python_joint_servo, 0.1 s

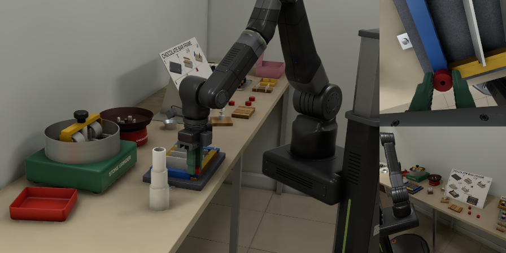R joints -94 38 93 0 48 74, 96 470 55, 0 0 -100, 34 -94 0, 25. Torso joints 408. Base. Camera -958 1313 639, 75 -58 -32, -61 -79 1
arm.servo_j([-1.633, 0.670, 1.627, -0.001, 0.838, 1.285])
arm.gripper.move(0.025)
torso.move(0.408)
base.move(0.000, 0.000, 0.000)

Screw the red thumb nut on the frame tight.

arm.servo_j([-1.634, 0.668, 1.629, 0.002, 0.840, 1.772])
arm.gripper.move(0.000)
